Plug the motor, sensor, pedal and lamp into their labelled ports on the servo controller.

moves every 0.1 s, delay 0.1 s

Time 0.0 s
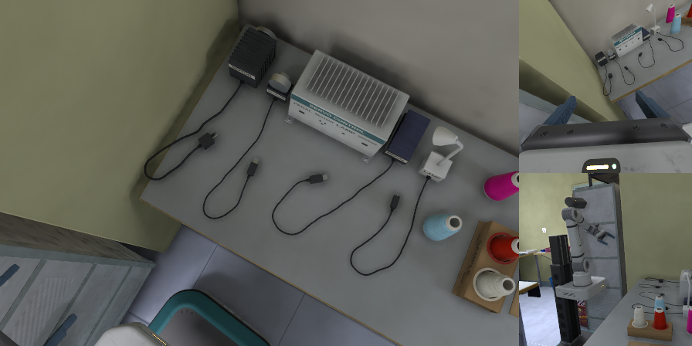C577 R413693252547549574567535434110e465631174

hold
B504500494
B513500479
B523499458
R503501502 B530499442
B533500432
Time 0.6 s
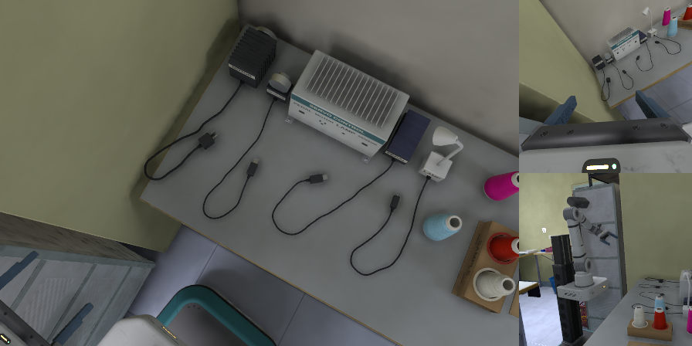C577 R424693260552549570562535430110e472631179

B530499430
B521500438
B509500456
hold
hold
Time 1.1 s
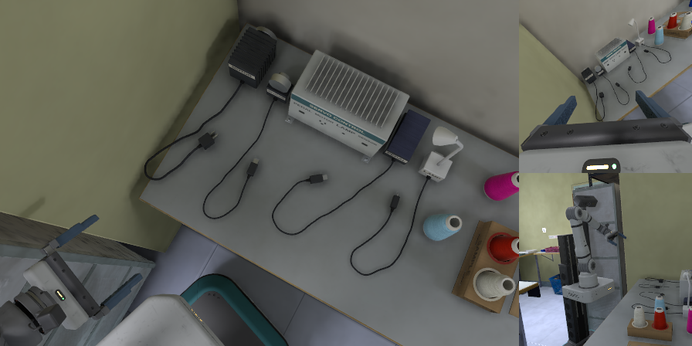C577 R441693269561549563553535422110e477631183

hold
R500500501
hold
hold
R500501500 B500500500
R500506500e500506500
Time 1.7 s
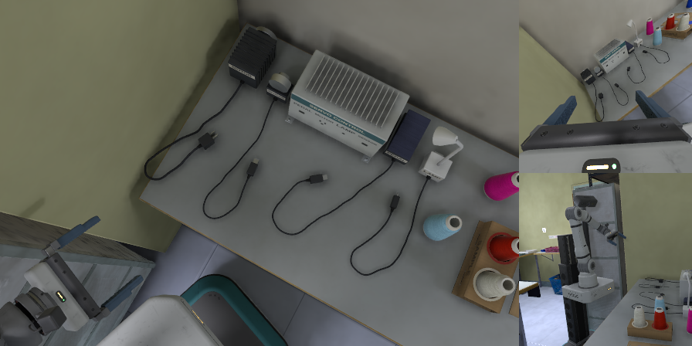C577 R441693269561549563552535422110e477631182

R500513500e500514500
R501520500e500520500
R501525500e499521501
R500525500e499521501
R499523500e499521501
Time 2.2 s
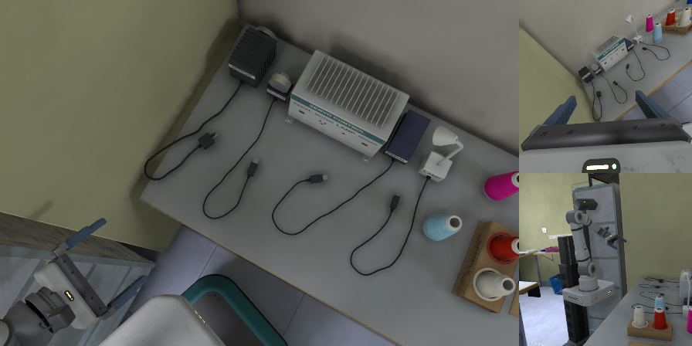C577 R441703269561549563552535422110e477641183

R500520500e500521500
R500520500e500521500
R500520500e500521500
R500521500e500521500
R500520500e500521500
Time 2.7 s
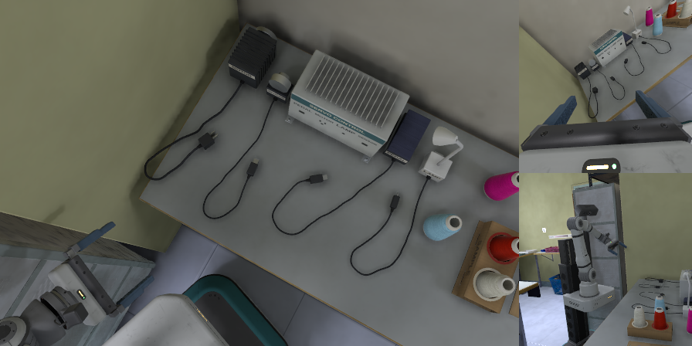C577 R441715269561549563552535422110e477652183

R500520500e500521500
R500517500e501521499
R500510500e503518498
hold
hold
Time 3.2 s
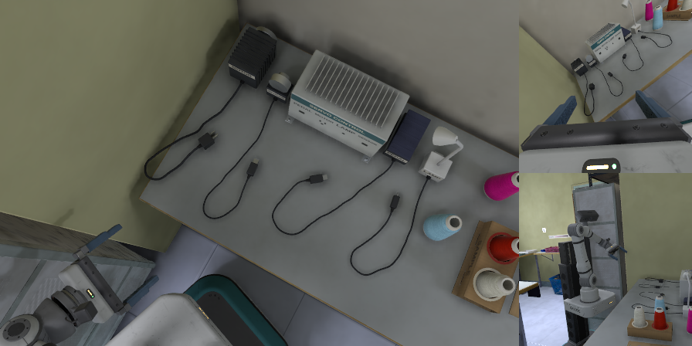C577 R441723269561549563552535422110e478662182

hold
hold
hold
R504504509499499499460
R509508520498497498460
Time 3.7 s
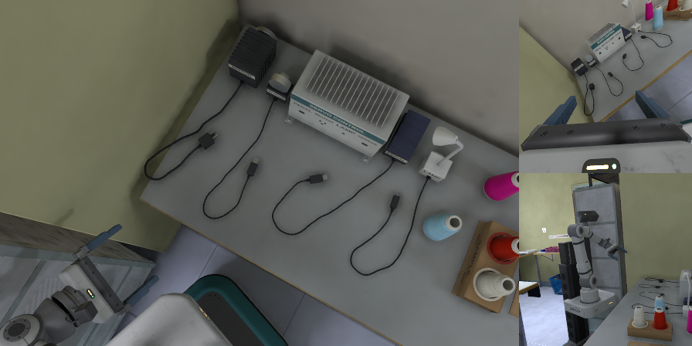C577 R442723270561549563553534422108e477661182

R515511533496495496460
R519514542495494495460
R521516547495493495463
R521517548495492495500
R521518548495492495500
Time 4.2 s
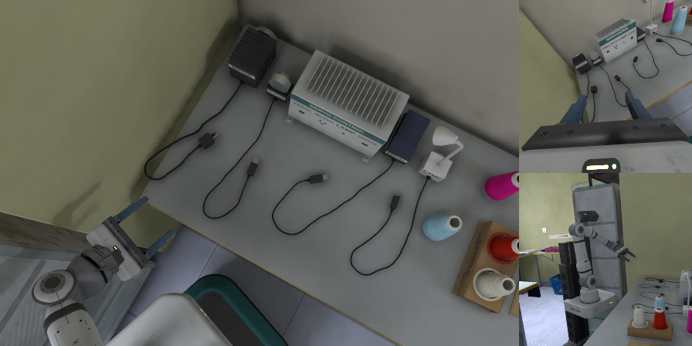C577 R452731292558550565564522426063e466659186

R521520548494493494500
R521521547495493494500
R520523546495493495500
R520524545495493495500
R519525543495493495500
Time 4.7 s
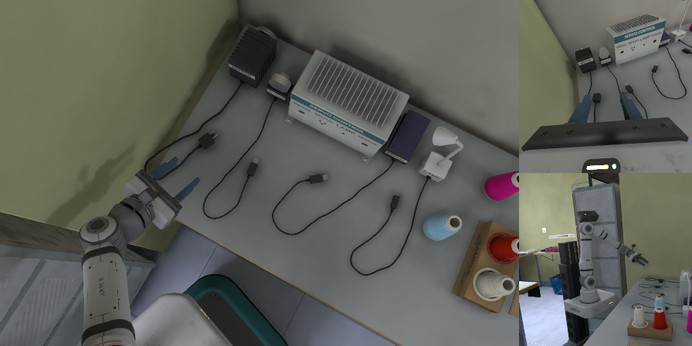C577 R463744317554552566574508433053e456660205

R517522538496494496500
R514517531497495497500
R509512521498496497500
R505507513499497498500
R503503507
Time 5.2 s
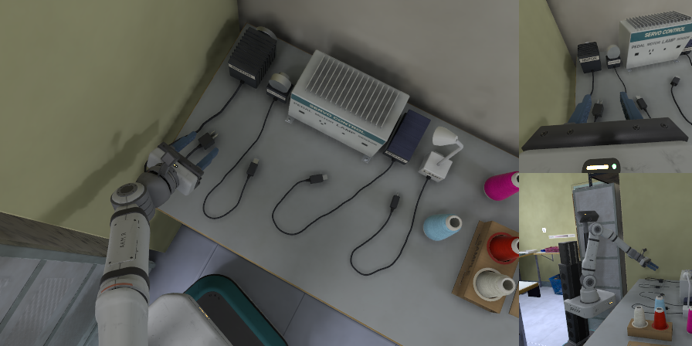C577 R469752331552553568579500439053e454663220

hold
R500500500500500500500
hold
hold
R498508503499501501491
R497517506498502502500
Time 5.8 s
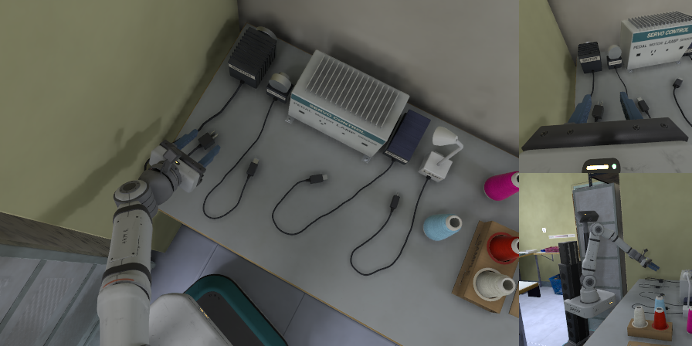C577 R470753332551553568580500439053e454663222

R495526510497503502500
R494532511496504503500
R494536512496505503500
R495535511497504503500
R498530509498502502500
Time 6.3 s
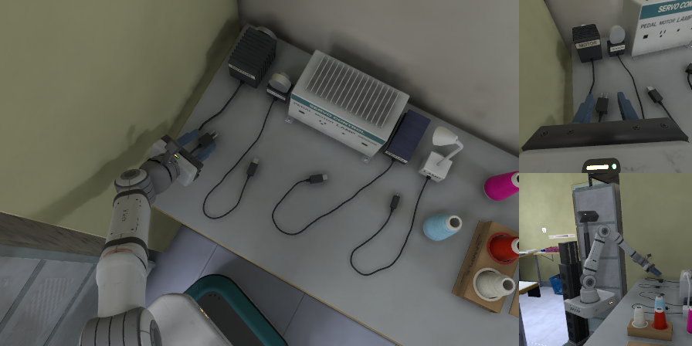C577 R467769337553559560575500434044e450670238

R500524506499501501500
R501516503499501501500
R501509502500500501460
R501504501500500500460
R500502500500500500460
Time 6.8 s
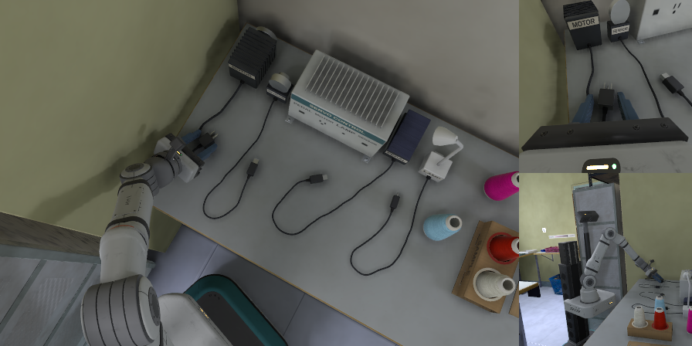C577 R467779340553561558574500432040e449673244

R500501500500500500465
hold
hold
hold
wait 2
R502491499
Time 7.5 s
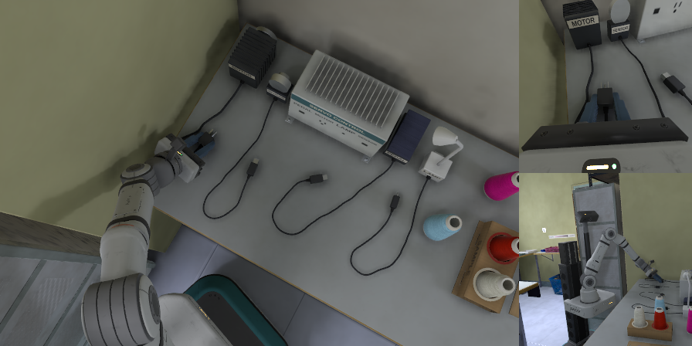C577 R467779340553561558574500432026e449673245

R507480499
R521472497500498500500
R536473495500496500500
R547480492500496500500
R552489491500495499500
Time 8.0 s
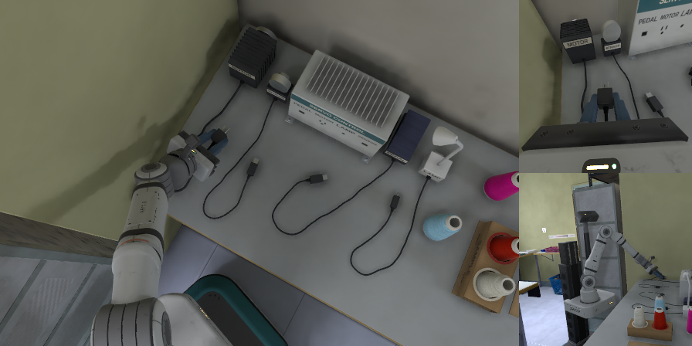C577 R481767338550562560577500436026e457667234

R553494492501495499500
R554495491501495499500
R553495491500495499500
R552496491500495499500
R548496493501495499500
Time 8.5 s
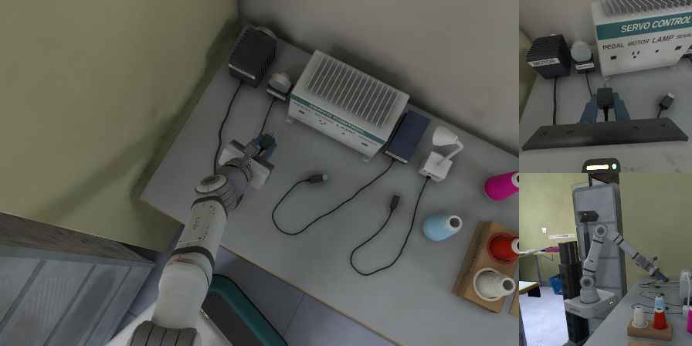C577 R510765333545561566583500444026e468665228

R542496494501496499500
R535497496500496500500
R529499499500497500500
R524501503500498499500
R519502506
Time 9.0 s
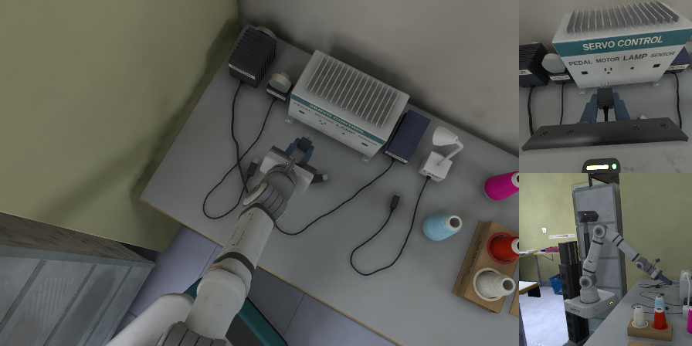C577 R528764332540561569586500449026e475666228

R512503507
R507502507
R503501505500499500500
hold
hold
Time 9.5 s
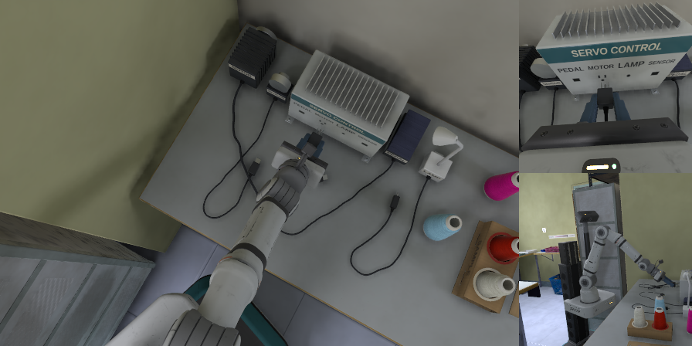C577 R532765334540561569587500450026e478668231

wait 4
R499500500
hold
hold
R500499500
hold
hold
R500500502
R500500505
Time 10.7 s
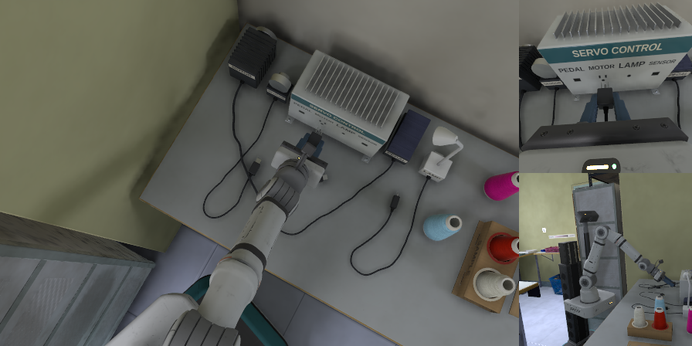C577 R532765335540561569587500450026e478668231

R501500506500501500500
R501500505
R502499504
R502499504
R503499505
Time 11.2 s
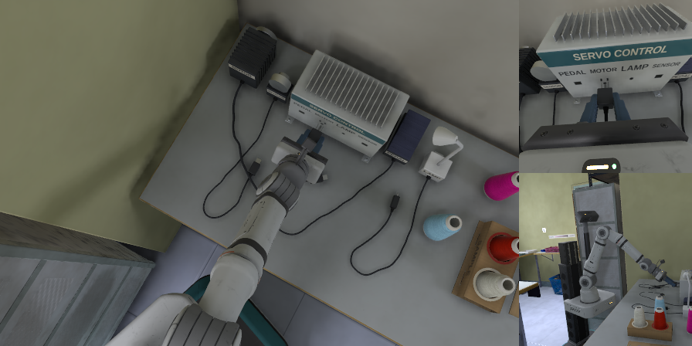C577 R532765337540561569586500449026e478669233

R503500505
R503500505
R504500507
R505500509
R506500511
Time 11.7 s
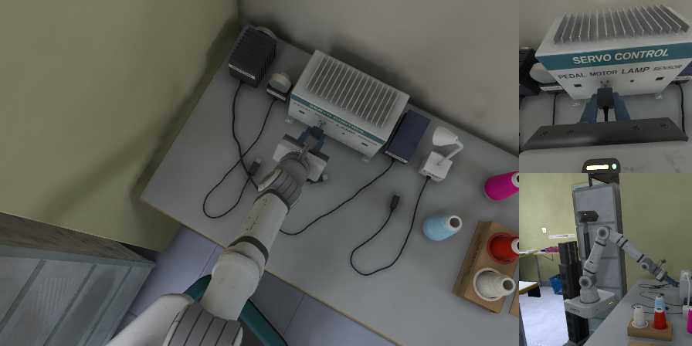C577 R533765338540561568586500449026e479669234

R508500512
R509500514
R510500516
R501502502500500500500
R501502503501500499500
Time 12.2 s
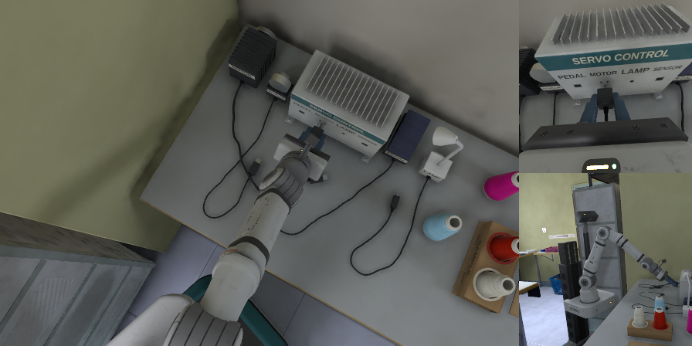C577 R533765338539563567586500450026e479669233

hold
hold
hold
hold
R499498499501500499500
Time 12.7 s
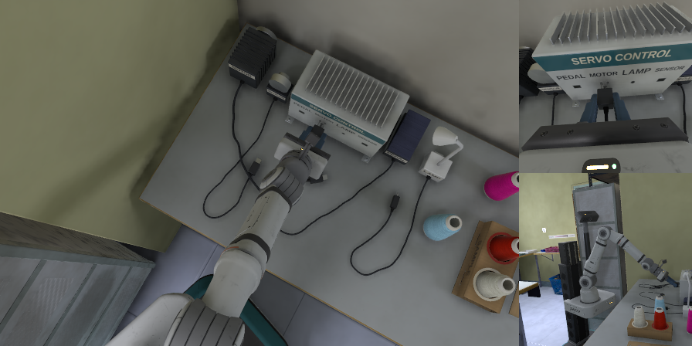C577 R533766339539562568586500450026e479669234

R499498499502500499500
hold
R501498502
R502498504
R503498506
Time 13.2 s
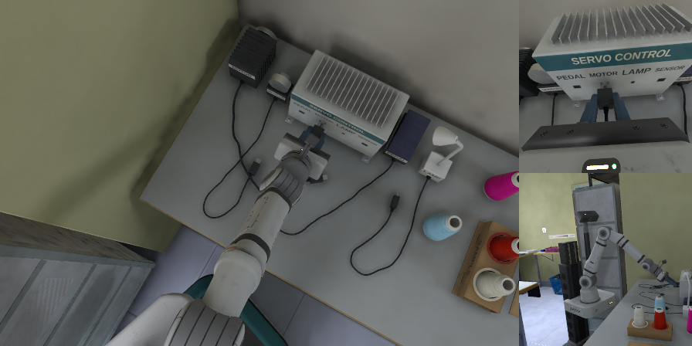C577 R534766340540561568586500450026e479670235

R503498506
R503498506
R504498507
R505498508
R505497509
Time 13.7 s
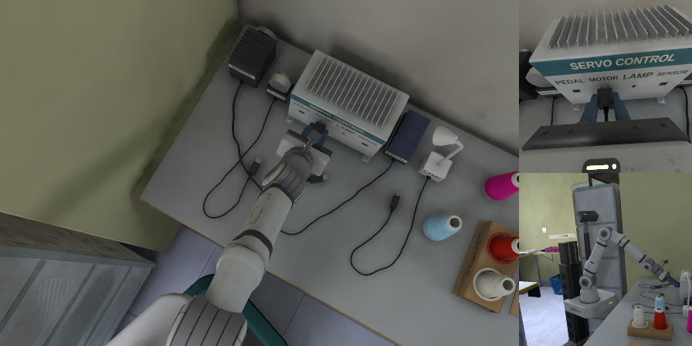C577 R535766342539562568587501450026e480671236

R505497510
R506497511
R507497512
R507497512
R507497512
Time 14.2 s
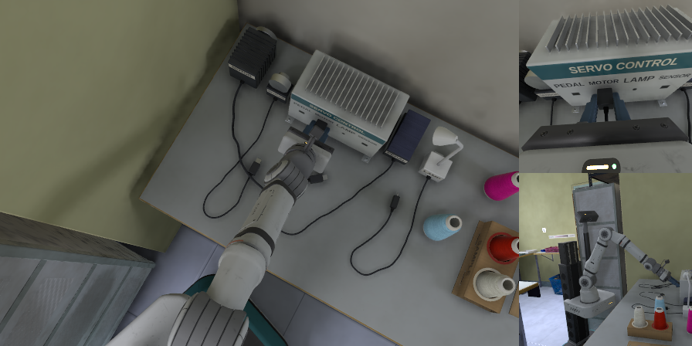C577 R535766343539562568587501450026e481671237

hold
R504497508
R502497504
R501497503
hold
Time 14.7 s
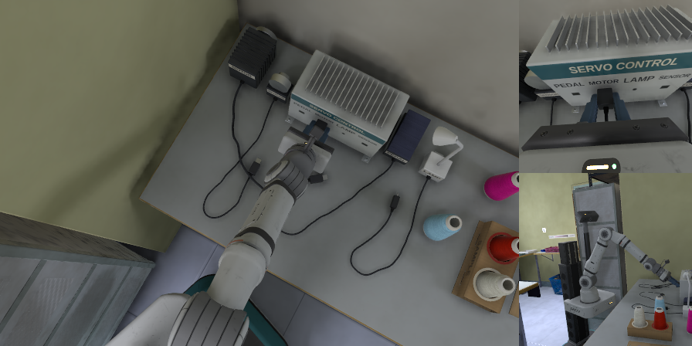C577 R535766343539562568587500450026e481671237

hold
R501498502501500499515
R500498501
hold
R499498500
R498494497
R496488494
